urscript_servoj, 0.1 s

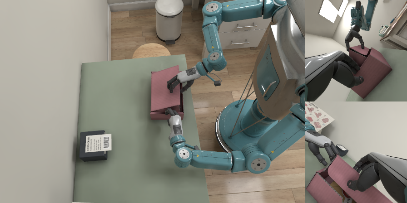R joints 84 14 -86 106 13 -80 88, 563 60 130, 41 20 -89, 89 12 44, 37, tips 15 21 124, 21 73 125, 4 73 125. L joints 53 32 -30 62 -58 71 82, 601 169 74, 30 -65 -70, 3 74 -68, 21, tips 15 -29 124, 21 -66 126, 4 -64 125. Torso joints 246. Base. Camera 646 623 1143, 3 -45 -89, -100 2 -4
servoj([1.4697, 0.2396, -1.5052, 1.8507, 0.2245, -1.3915, 1.5398]) # right
rq_move(157) # right
set_thumb([0.015, 0.021, 0.124]) # right
set_index([0.021, 0.073, 0.125]) # right
set_middle([0.004, 0.073, 0.125]) # right
servoj([0.9271, 0.5595, -0.5153, 1.0753, -1.0100, 1.2377, 1.4385]) # left
rq_move(200) # left
set_thumb([0.015, -0.029, 0.124]) # left
set_index([0.021, -0.066, 0.126]) # left
set_middle([0.004, -0.064, 0.125]) # left
set_torso([0.246])
set_base([0.000, 0.000, 0.0000])

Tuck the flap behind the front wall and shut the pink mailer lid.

servoj([1.4113, 0.2503, -1.5752, 1.8810, 0.0187, -1.3943, 1.6107]) # right
rq_move(196) # right
set_thumb([0.015, 0.026, 0.123]) # right
set_index([0.020, 0.071, 0.125]) # right
set_middle([0.004, 0.071, 0.125]) # right
servoj([0.9269, 0.5538, -0.5278, 1.0556, -1.0284, 1.2375, 1.4305]) # left
rq_move(240) # left
set_index([0.020, -0.047, 0.119]) # left
set_middle([0.005, -0.068, 0.127]) # left
set_base([0.000, 0.000, -0.0002])
